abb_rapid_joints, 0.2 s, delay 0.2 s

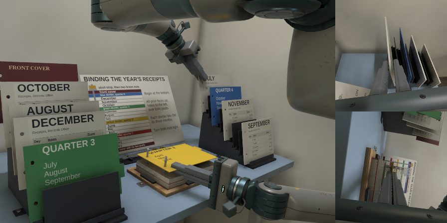R joints -14 8 -57 107 -93 -35 -5, 412 110 60, 93 37 0, 0 1 100, 1. L joints 86 11 -90 71 -60 49 -28, 682 -185 286, -5 -76 -65, -96 -14 24, 14. Torso joints 744. Base. Camera -177 580 383, 80 -57 -21, -56 -82 10
T_ROB_R: MoveAbsJ [-13.7,7.6,-56.6,106.6,-93.3,-34.6,-5.2], vmax, fine, tool0;
T_ROB_R: g_MoveTo 0.8;
T_ROB_L: MoveAbsJ [85.8,10.6,-89.5,70.7,-60.2,49.3,-28.3], vmax, fine, tool0;
T_ROB_L: g_MoveTo 14.0;
Set_torso [744.0];
Set_base [0.0,0.0,0.0];

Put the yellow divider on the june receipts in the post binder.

T_ROB_R: MoveAbsJ [-13.7,7.6,-56.6,106.6,-93.4,-34.6,-5.3], vmax, fine, tool0;
T_ROB_R: g_MoveTo 0.0;
T_ROB_L: MoveAbsJ [85.6,10.7,-89.7,71.0,-60.4,49.0,-28.3], vmax, fine, tool0;
Set_base [-0.2,0.2,0.0];
